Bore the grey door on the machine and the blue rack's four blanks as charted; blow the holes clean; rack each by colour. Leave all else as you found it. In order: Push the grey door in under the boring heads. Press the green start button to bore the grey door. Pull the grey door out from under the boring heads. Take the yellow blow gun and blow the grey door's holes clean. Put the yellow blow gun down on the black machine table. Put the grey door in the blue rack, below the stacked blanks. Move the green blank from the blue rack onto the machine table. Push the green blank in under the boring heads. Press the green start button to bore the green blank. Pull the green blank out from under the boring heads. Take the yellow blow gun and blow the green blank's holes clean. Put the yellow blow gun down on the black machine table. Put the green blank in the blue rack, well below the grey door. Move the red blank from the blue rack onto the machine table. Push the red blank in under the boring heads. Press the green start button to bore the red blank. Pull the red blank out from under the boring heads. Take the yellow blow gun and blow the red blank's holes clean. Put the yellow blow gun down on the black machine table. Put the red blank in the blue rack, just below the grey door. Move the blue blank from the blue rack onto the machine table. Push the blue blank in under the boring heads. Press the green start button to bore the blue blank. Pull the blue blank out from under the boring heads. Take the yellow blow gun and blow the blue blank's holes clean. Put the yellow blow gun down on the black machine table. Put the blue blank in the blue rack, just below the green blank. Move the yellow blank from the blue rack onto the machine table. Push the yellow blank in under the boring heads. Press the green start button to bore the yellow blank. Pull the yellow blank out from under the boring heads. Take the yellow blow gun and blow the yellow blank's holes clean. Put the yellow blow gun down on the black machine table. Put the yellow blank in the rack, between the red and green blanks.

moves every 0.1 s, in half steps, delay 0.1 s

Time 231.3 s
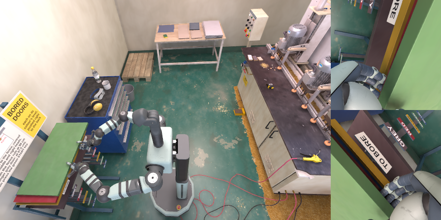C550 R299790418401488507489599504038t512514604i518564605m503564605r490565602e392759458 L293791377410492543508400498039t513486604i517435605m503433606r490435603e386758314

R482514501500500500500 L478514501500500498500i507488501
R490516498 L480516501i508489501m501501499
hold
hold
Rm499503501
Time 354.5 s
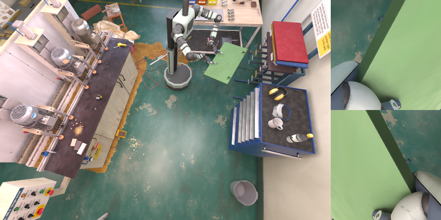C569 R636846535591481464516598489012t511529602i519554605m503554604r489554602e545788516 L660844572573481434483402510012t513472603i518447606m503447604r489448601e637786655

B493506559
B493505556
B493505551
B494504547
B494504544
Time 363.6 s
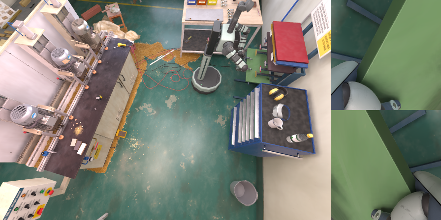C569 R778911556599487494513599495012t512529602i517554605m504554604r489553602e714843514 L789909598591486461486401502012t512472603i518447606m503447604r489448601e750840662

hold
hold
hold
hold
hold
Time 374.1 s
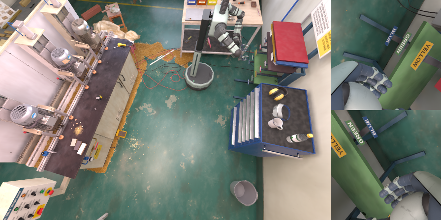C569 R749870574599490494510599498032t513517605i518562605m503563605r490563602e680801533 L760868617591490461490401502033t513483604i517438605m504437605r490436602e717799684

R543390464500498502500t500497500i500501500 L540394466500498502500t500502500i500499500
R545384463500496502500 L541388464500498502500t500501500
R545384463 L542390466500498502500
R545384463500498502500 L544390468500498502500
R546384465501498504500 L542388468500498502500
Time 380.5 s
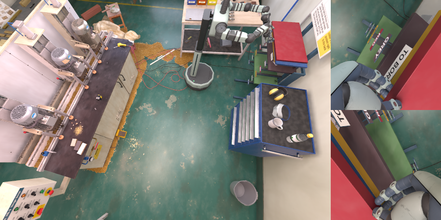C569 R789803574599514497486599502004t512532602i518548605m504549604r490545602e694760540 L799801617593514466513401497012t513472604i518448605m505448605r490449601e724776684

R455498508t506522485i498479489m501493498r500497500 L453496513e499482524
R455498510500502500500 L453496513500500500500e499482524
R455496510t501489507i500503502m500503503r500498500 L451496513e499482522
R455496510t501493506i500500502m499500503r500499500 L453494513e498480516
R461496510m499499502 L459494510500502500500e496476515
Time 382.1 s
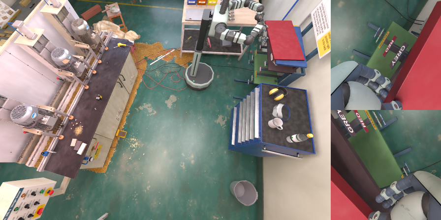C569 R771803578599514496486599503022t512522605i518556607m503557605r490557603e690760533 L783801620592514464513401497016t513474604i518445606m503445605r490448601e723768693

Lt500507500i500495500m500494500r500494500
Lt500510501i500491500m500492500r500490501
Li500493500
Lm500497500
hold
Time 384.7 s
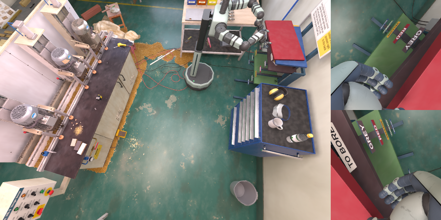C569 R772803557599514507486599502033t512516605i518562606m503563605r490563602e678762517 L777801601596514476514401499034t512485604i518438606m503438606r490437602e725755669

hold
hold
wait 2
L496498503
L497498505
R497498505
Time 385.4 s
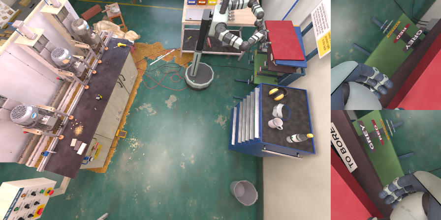C569 R772803557599513507487599502033t512516605i518562606m503563605r490563602e677763517 L776801600596514476514401499034t512485604i518438606m503438606r490437602e724755668

hold
hold
hold
R504498501 L502498502
R510498501 L510498503
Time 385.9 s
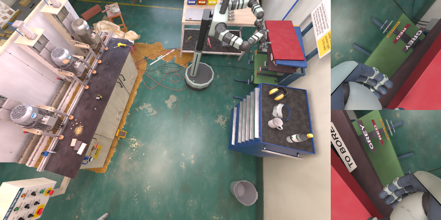C569 R772803557599513507487599501033t512516605i518562606m503563605r490563602e678763517 L777801601596514476514401499034t512485604i518438606m503438606r490437602e724755668

R520500501 L520500501
R528500500 L528500500
R532498500 L532500500
R532496500498500500500 L532500500
R524496499 L522498501
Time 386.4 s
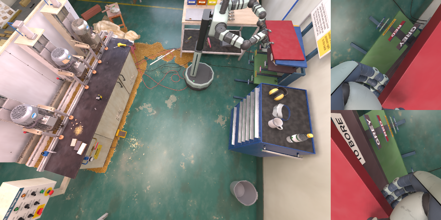C569 R779803557599513507486599501033t512516605i518562606m503563605r490563602e681762521 L783801600596514476514401499034t512485604i518438606m503438606r490437602e724755667

R514496500500500500500 L512498502
L504498501
R498498502
hold
hold
Rt500503500i500497500m500498500r500499500 Lt500498500i500503500m500502500r500502500
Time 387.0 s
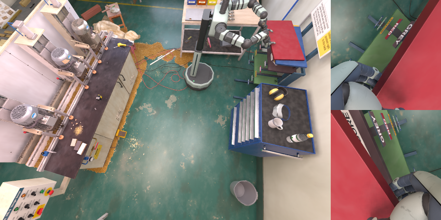C569 R783803556599514507486599501033t512516605i518562606m503563605r490563602e683762523 L787801600596514476514401499034t512485604i518438606m503438606r490437602e724755667

Rt500506500i500494500m500495500r500495500 Lt500495500i500506500m500506500r500505500
Ri500494500m500495500 Lt500495500i500506500
Rt500505500i500494500m500495500r500495500 Lt500495500i500506500m500506500r500505500
Rt500505500i500493500m500495500r500496500 Lt500496500i500506500m500506500r500505500
Ri500493500m500495500r500496500 Lt500496500i500506500m500506500r500505500
Rt500504500i500498500m500494500r500496500 Lt500496500i500501499m500501499r500505500
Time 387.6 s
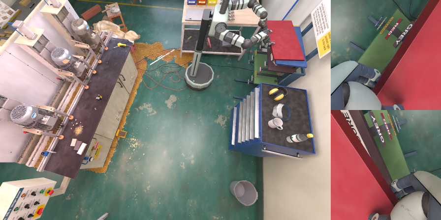C569 R783803556599514507486599501019t512524605i518554606m503556605r490557602e683762523 L787802600596514476514401499021t513478605i518445606m503445606r490444602e724755667

Rt500500499m500497500r500495500 Lt500495500r500501500
Rt502516495i499487496m500496498r500493500 Lt500495500
Rt504532485i499478491m501491495r500496499 Lt500499500i500501500m500501500r500501499
Rt506541475i499472486m501487493r501492497 Lt501485494i499511497m500506498r500504499
Rr501491497 Lt504470485i499520493m501512496r500506498
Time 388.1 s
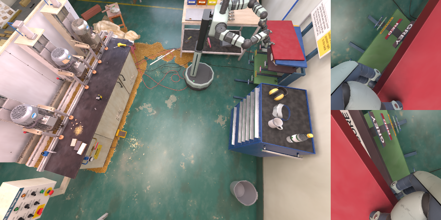C569 R783804556599514507486599501013t512527604i516551606m503553605r489553603e683762523 L787802600596514476514401499016t513474605i518445605m503445605r490445603e724755667

Ri502472486m500487494r501492497 Lt506461475i499526487m501515493r501508497
Rt506539476i500472485 Lt506462477i499525488r501508497
Li498526488
hold
Lt506462476
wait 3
R496494503 L497496505
hold
hold
R493494505 L493496507
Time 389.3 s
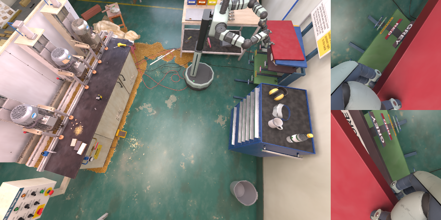C569 R783804556599514507486599501011t512528604i518551606m503552605r490553603e683762523 L787802600596514476514401499012t513471604i519447606m504447605r490446602e724755667

R487494508500504500500 L491496509500502500500
R478494513500506500500 L486496514500506500500
R468494519500508500500 L480496519498508500500
R463494521500508500500 L478494519498510500500
R463494521500510500500 L480494519500510500500
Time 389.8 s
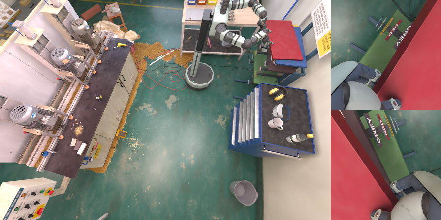C569 R780803558599514503486599501011t512528604i518551606m503553605r490553603e683761523 L785802602595514473514401498012t513471604i519447606m504447605r490446602e725755671

R462494519500510500500 L480494517500510500500
R466494517502508500500 L482494515500508500500
R473494512502506500500 L486496512498506500500
R481494509500504500500 L489496508498504500500
hold
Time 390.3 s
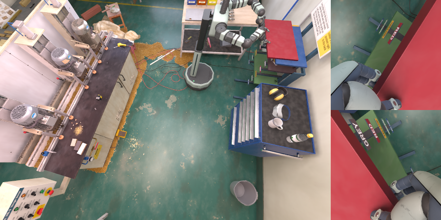C569 R773803563599514496486599503011t512528604i518551606m503553605r490553603e683761523 L781801606593514465514401497012t513471604i519447606m504447605r490446602e725755679

R490494501
hold
hold
R492496501500500498500t504530485i498478490m501490496r500493497 L496496501500500498500t504470485i498520491m500511495r500506498
R494496501499500496500t501511497i499492498m500496499r500498499 L496496503499500494500t501489497i499507498m500504499r500502499
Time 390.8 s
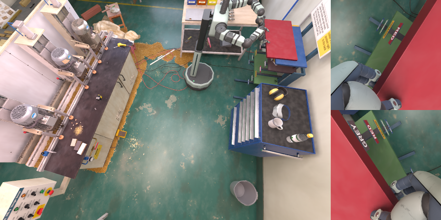C569 R772803563599514495486599502011t512528604i518551606m503553605r490553603e683761524 L781801606592514464514401497012t513471604i519447606m504447605r490446602e725755680

R494496503499500492500t500499500i499500500m500501500r500501500 L498496502497502492500t500501500i499500500m500499500r500499500
R496496503499500490500i499500500 L499496504497502490500i499500500
R497498505498498488500i500500499m500500499r501500500 L499498504496502488500t500501500i500500499
R499500506498498486500t500499500i500499499m500500499r501500500 L499500504496502486500i500501499m500500499r501500500
R503500506496498486500t500497500i499501499m500502499r500502500 L503500504498502486500t500503499i500499499m500498499r500498500
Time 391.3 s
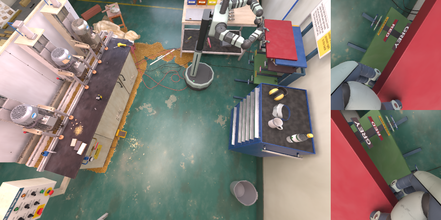C569 R772803563600505495495600501016t512526604i519555607m502556606r490556603e682762522 L781801606593505463505400499016t513473604i519444606m504444606r490444603e724756682

R505498503496498486500t500493500i499505499m500505499r500506499 L506500503498500486500t500508500i499496499m500494499r500493500
R514500498498500488500t500491500i499508498m501509499r500509499 L514500502496500488500t500511500i499492499m500490499r500490499
R525502494499500490500t500490500i499511498m501511500r500509499 L524502499497500490500t500511501i498490500m500491500e502516502
R533502493499500492500i500506500m501506501r500505500e507516509 L532502496499500492500i499495500m499496500r500496500e501514496
R534500495499500494500i500502501m500501501r500501500e509514509 L533502493499502494500m499500500r499500500e503512492
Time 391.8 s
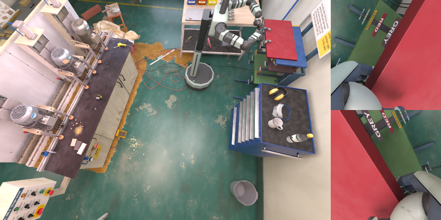C569 R777803563600494496506600498037t512516604i517565604m503566605r490566602e682765521 L786801606593493463494400502038t513484604i518434605m504434605r490434602e725759684

R526500496497498492500m500498500 L527502492499502492500i500502500m500502500
R518500496496498488500 L518500496499500490500
R510500497499500490500i500499500 L510496499499500490500r500501500
R506500497499500492500m500499500 L506500499497500492500
Rt501500501 Lt499499500
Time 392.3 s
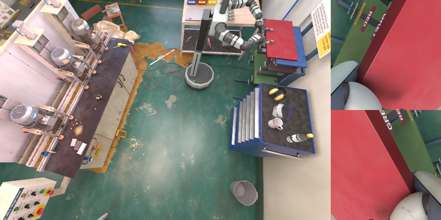C569 R783803562599486497514599497039t512514604i517565605m503565605r490566602e682768522 L792801605592486462486401503038t513486605i517436605m504435605r489435602e725761683

hold
hold
Rt501501500
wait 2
Rt500501500 L498500500t501499500
L498500500500500498500
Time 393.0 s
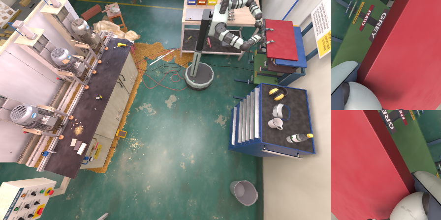C569 R783803562599485497515599497038t513514605i517565605m503565605r490566602e682768522 L792801605592485463485401503038t512486604i517436605m504435605r489435602e725762683

Rt500501500
Ri500498500m500498500r500498500 Li500501500m500501500r500502500
Ri500495500m500495500r500495500 Lt499500500i500504500m500504500r500505500
Ri500495500m500495500 Lt499500500i500504500
Rt499500500i500495500m500495500r500495500 Lt500501500i500504500m500504500r500505500
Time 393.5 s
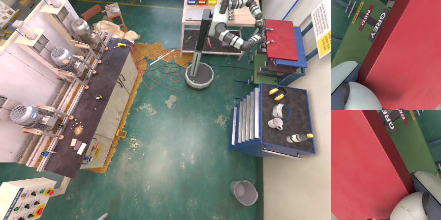C569 R783803562599485497515599497035t513514605i517562605m503561605r490563602e682768522 L792801605592485463485401503036t512486604i517438605m504438605r489438602e725762683

Ri500494500m500495500r500495500 Lt501500500i500504500m500504500r500505500
Ri500494500m500495500r500495500 Li500504500m500504500r500505500
Ri500494500m500495500r500495500 Lt500499500i500504500m500504500r500505500
Rt501511498i500494498m500498499r500494500 Li500504500m500504500r500505500
Rt503529492i500486495m500494497 Li501500500m500504500r500505500
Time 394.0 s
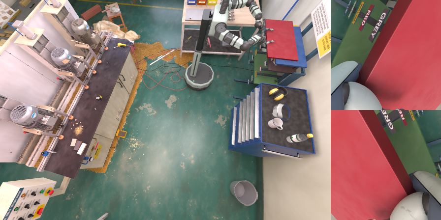C569 R783803562599486497514599496030t512514605i517556606m503556606r490555602e682768522 L792801605592485463485401503030t513486604i517443605m504443605r489445602e725762683

Rt505541483i499478490m500489495r500494498 Li500499500m500504500r500499500
Rt504533484i499475488m501487494r501490496 Lt501488498i500506498m500501499r501502499
Rt504529485i500472487m501484493 Lt502471492i499516495m500506497r501505498
Lt504460483i499523491m500511495r501507498
Rr500492497 Lt504468484i499525489m500513494r501508497
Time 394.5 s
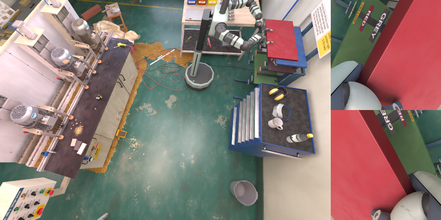C569 R783804562599487497513599496012t514528602i517553605m504553604r490553602e683768523 L792802605592485463485401503014t513472602i517446605m504446604r490447602e725762683

Rt503530484r500492497 Lt504470484i500527488m500516494
R498494500501500492500 L496496501497500494500i500527488r500508497
R498492502500500488500 L496492501497502490500
R498482502500500486500 L496484501496502488500
R492472503500500486500 L494472501494500487500
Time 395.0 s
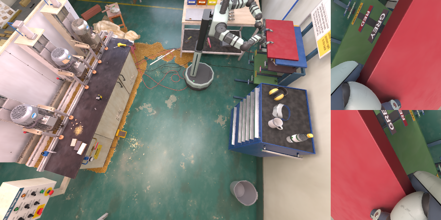C569 R783804562599486497514599496012t514528602i518553605m504553604r490553602e682768522 L793802605592485463484401502012t513472602i517447605m502447605r489448602e725762683

R481462509500502486500 L480462505
R462456515500502486500 L461456512494502489500
R437464525 L438464521
R424472531t502529485 L425472527495502493500
R422482531501502492500 L425480527t503471485i500528486m503516492
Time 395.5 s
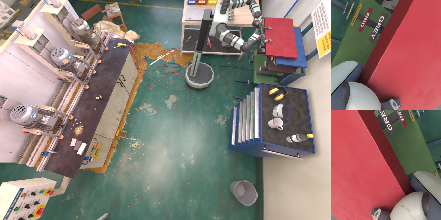C569 R774798565598481496518598494012t514529602i518554605m503554605r490553602e680766520 L784796608590481462480402503012t513471602i517446606m502446605r489447602e724760688

R429488528 L433484524495502495500
R446492522503502494500 L450490517
R466490515 L465490511495502495500
R481490509 L480490505
R489490506499500492500t501528485i499471486m501484493
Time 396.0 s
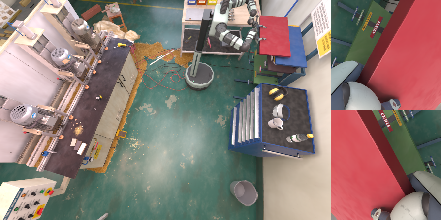C569 R761797570598481495518598495012t514529602i518554605m503554605r490553602e680768520 L772795613590481461481402503013t513471602i517446606m506446605r489447602e723759692

hold
hold
hold
B497497503
B493492507
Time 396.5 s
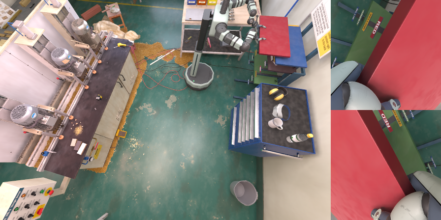C569 R761797570598481494519598494012t513529602i517554605m505554605r489553602e680768520 L771795613590481461481402503013t513471602i517446606m506446605r489447602e723759693

B489487512
Lt504472486 B485482516
B481476519
B477471524
Rt501527486r501490496 B474467528
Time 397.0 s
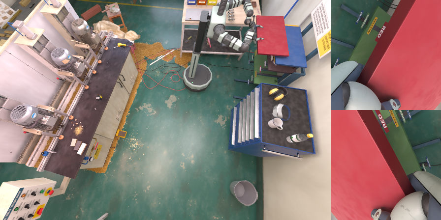C569 R754797571598481500519598495012t513529602i517554605m505554605r489553602e677768517 L762795615592481466481402502013t513471602i517446606m506446605r489447602e711759691

Lm498518491 B470463531
B467459535
B465456538
B462452541
B460449543
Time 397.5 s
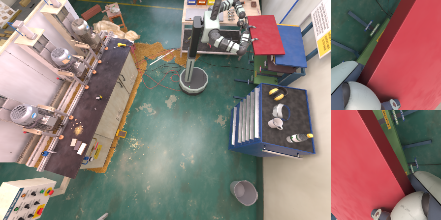C569 R739797571597481513519598498012t513529602i517554605m505554605r489553602e670768507 L741795615596481479481402499012t512471602i516446606m500446605r489447602e682759684

B459447544
Lt503473486i500529485m504517491 B457444546
B457444546
B456443548
Rt500526487i500471485m499483492 B456443549
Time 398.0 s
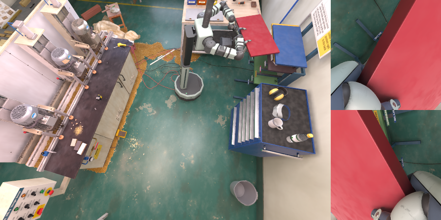C569 R718797566594481529520598501012t513529602i517554605m505554605r489553602e661768493 L713795611598481495481402496012t512471602i517446606m501446605r489447602e643759669

L491490495 B456443548
B457444546
B458446545
B459447544
B460449543
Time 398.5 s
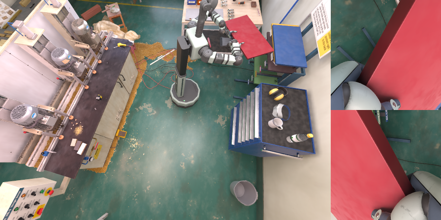C569 R698797559587481545519598505012t512529602i517554605m502554605r489553602e656768476 L685795601597481513482402493012t512471602i518446606m501446605r489447602e606759647

B462452541
R490488499 Lt502474487m503518491 B466457537
B468459534
B471464531
B474468527
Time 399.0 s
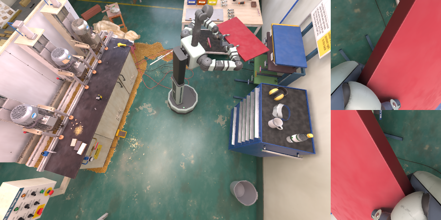C569 R684797550579481558518598507012t512529602i517554605m502554605r489553602e653768462 L664795590594481527483402490012t513471602i518446606m506446605r489447602e578759623

B478473523
B482477520
B485482516
B489487511
B494493506
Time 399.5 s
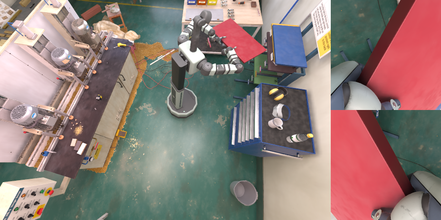C569 R677797545575481563518598509012t512529602i517554605m502554605r489553602e653768454 L654795584592481534484402489013t513471602i518446606m507446605r489447602e564759608

hold
hold
hold
hold
hold
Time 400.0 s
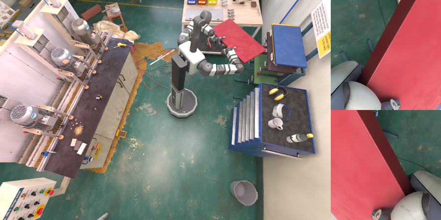C569 R676797545574481564518598509012t512529602i517554605m502554605r489553602e653768453 L653795583592482535484402490013t513471602i518446606m507446605r489447602e562759606

Lt503474488
hold
hold
hold
R494504497500500500500 L494506497500500500500
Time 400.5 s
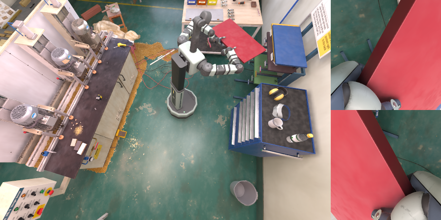C569 R676797545574481564518598509012t512529602i517554605m502554605r489553602e653768453 L653795583592481535484402489013t513471603i518446605m507446605r489447602e562759606

R491520495 L493522493502500498500
R487544496505498495500 L491544491
R487562496 L490562489503502490500
R485580494507498493500 L490580487
R483586494e500486516 L490586487503500490500t503473487m497519490
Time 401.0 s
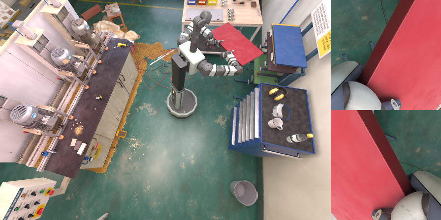C569 R675810544574482564517598508012t512529602i517554605m502554605r490553601e652772451 L652809583592483535485402490013t513471603i518446605m507446605r489447602e562764607

R485586494507500493500 L490586485
R487584496509498493500 L490586487503502490500
R490578497509498495500 L493576491502502488500
R492568497509498495500 L495568493502500488500
R494548499509498495500 L497548492503500490500
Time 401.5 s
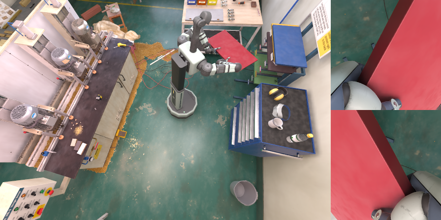C569 R673836543574480564519598509012t512529602i517554605m502554605r490553601e652772460 L650834581592480534483402488013t514471603i518446605m509446605r489448602e570768602

R494530499 L497528492m496520489
R494508501507500495500 L499506494502500488500
R492496501509498495500 L497496494502502488500
L499490494501502490500i498529484m502517492
hold
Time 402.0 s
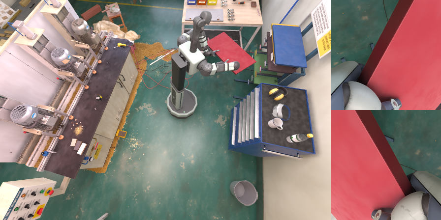C569 R672843542574477564520597511012t512529602i517554605m502554605r490553602e650775467 L650841581591477534480403487012t514471603i518446605m501447604r489447602e576771596

hold
hold
B500501502
R496492501 B500501507
B499502513
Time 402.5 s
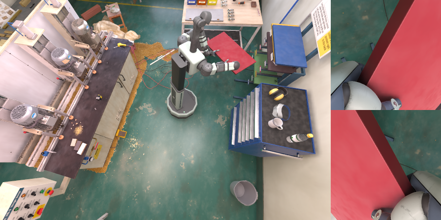C569 R672843543573477564520597511012t512529602i517554605m502554605r490553602e650775468 L650841581591477534480403487012t514471603i518446605m504446604r489447602e576771596

B499503518
B499504523
B499504528
B498505532
B498506537
